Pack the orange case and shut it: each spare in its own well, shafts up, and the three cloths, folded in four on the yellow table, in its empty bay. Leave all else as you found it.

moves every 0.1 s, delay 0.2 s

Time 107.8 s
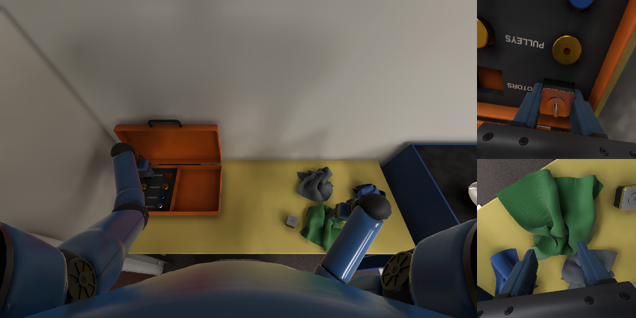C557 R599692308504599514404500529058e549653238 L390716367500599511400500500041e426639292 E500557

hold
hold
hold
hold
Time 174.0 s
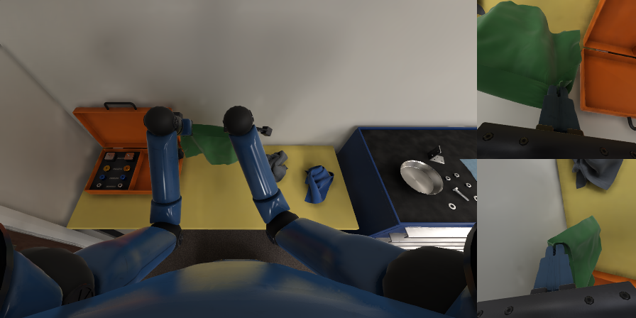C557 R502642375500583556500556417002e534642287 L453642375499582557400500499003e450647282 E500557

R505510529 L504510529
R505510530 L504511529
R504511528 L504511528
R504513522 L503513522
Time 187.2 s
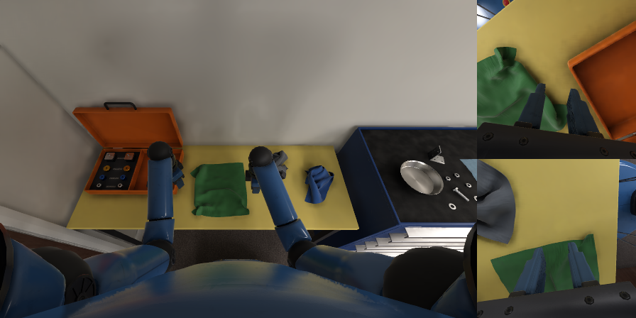C557 R520695341500600500500500400029e549651268 L437696347500600500424500565029e446651268 E500557

R494509487 L507509518500486500500
R493509487499500500494 L506508519500486500494
R493509486 L506508519500485500500
R493509486500500500494 L507508519500485500494
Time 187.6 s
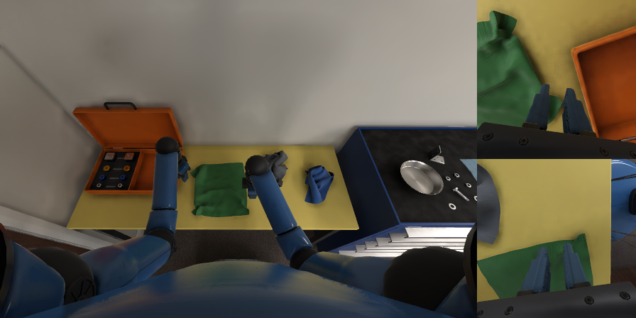C557 R517699336500600500500500400023e550652263 L440699355500600500413500549023e446649275 E500557

R493509487 L507509519501486500500
R494508487500500500497 L506508519501486500497
R494508486 L506508518500485500500
R493509487500500500495 L507508518500486500494
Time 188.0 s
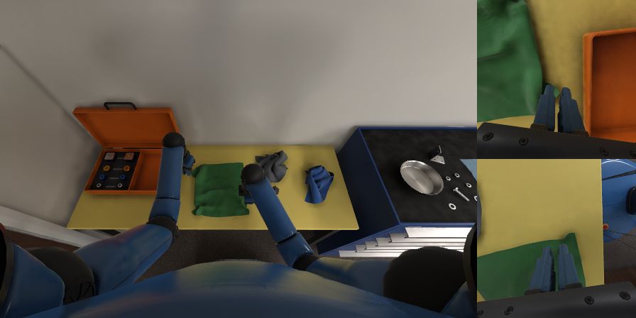C557 R514703330500600500500500400011e551653259 L443703363500600500404500528011e447646283 E500557

R494509489 L506509517501487500500
R495510490 L505510514501488500500
R497513493 L503512509500492499500
R498515496 L502514505
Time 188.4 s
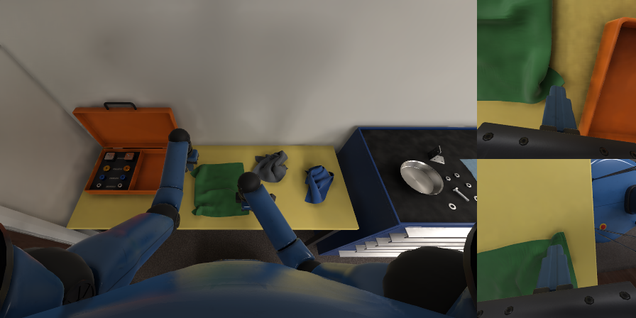C557 R511707324501600500500500400000e552653256 L445707371499600500400499507000e448642292 E500557

R499516498 L501516503501499500500
R500518499 L500518500
R500515500 L500516500
R500511500 L500511500
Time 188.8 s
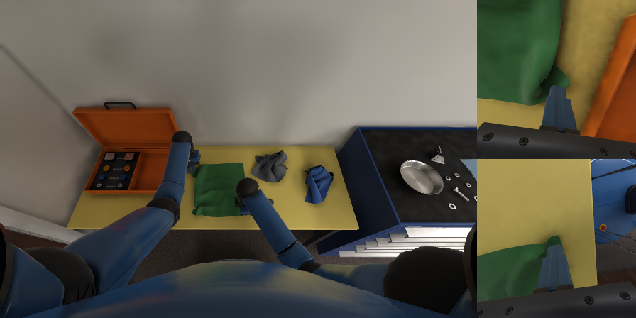C557 R510715322501600500500500400000e553653255 L446715374500600500400500499000e448640296 E500557

R500506500 L500505500
hold
hold
R500502500 L500502500
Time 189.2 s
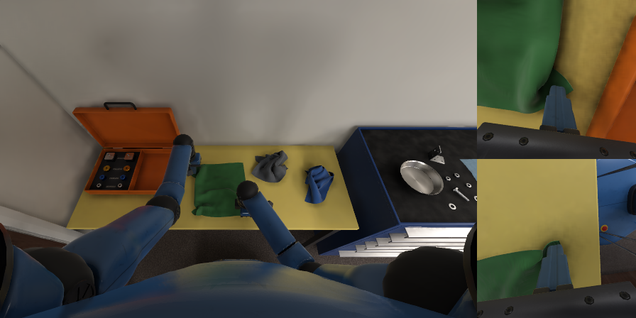C557 R510719322501600500500500400000e552653255 L446719374500600500400500499000e448639297 E500557

R500505500 L500506500
R500506500 L500507500
R500505500 L500506499
R500503500
hold
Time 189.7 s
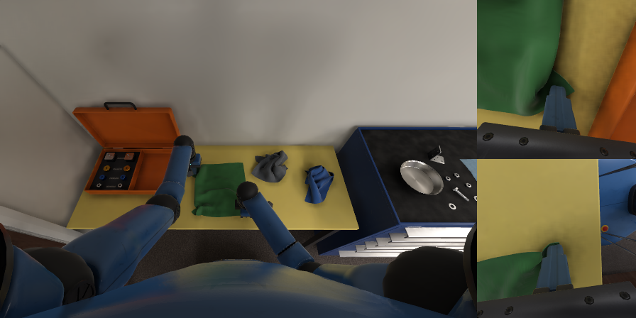C557 R510721322501600500500500400000e552653255 L446721374500600500400500499000e448639298 E500557

hold
hold
R500501498 L496501502
R501501495 L493501503
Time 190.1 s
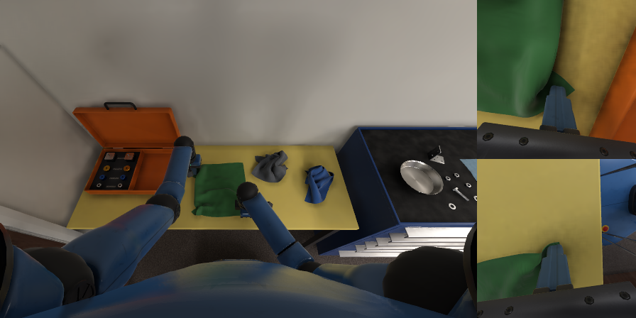C557 R510722322501600500500500400000e552653255 L446722374500600500400500499000e448639298 E500557

R501501494 L491500503
R501501494 L490500504
R501501494 L490501505
R501501494 L492501506
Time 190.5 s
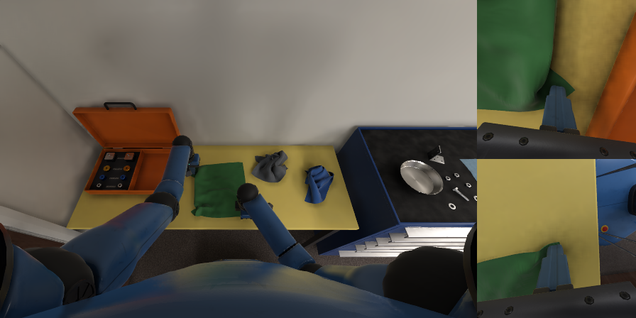C557 R510722321500600500500500400000e553653254 L444722375500600500400500499000e447638299 E500557

R501501495 L493500506
R502501495 L493500507
R502501495 L494501508
R501501495 L494501509
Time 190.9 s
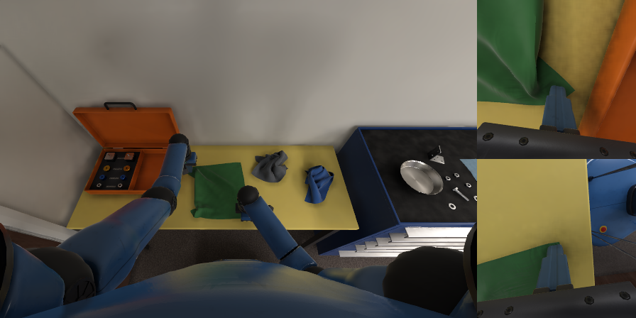C557 R511722319500600500500500400000e554654252 L441722377500600500400500499000e445635303 E500557

R501501496 L495501508
R501501496 L496500508
hold
L499501502
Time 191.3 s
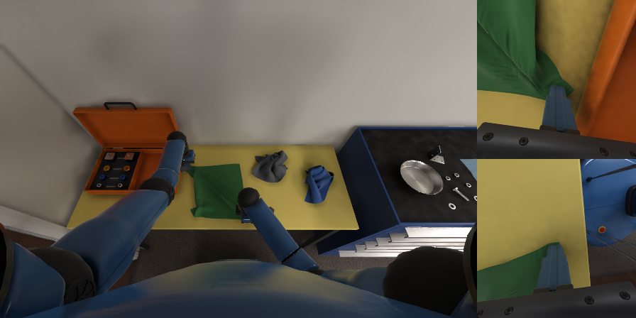C557 R511722317500600500500500400000e555654251 L438722381500600500400500499000e444631308 E500557

hold
hold
hold
L500494500
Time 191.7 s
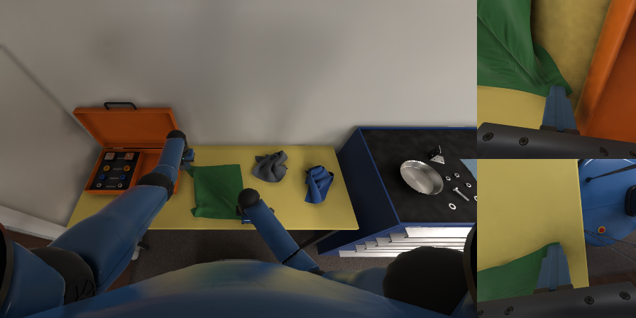C557 R511722316500600500500500400000e555654250 L437722382500600500400500499000e443629310 E500557

L500486498
L500479496
L501477492
L504481482
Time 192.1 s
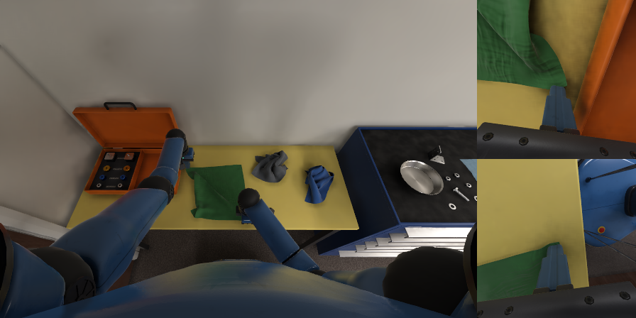C557 R511722316500600500500500400000e555654250 L437720382500600500400500499000e444632307 E500557

L507488471
L508494464
L509498460
L510500459
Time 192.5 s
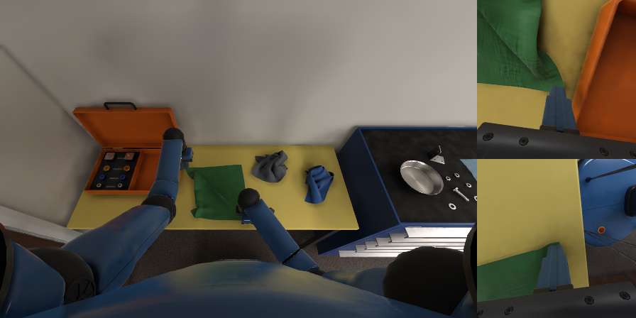C557 R511722316500600500500500400000e555654250 L438711376500600501400500499000e445641295 E500557

L510500460
L510500460
L510500460
L510500459
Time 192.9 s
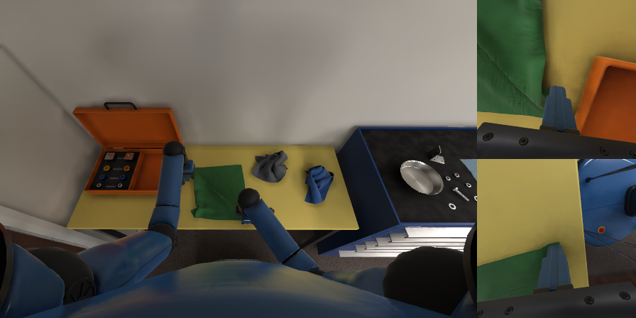C557 R511722316500600500500500400000e555654250 L443710357500600501400500499000e447649277 E500557

L509499460
L509499463
L508500467
L507504474
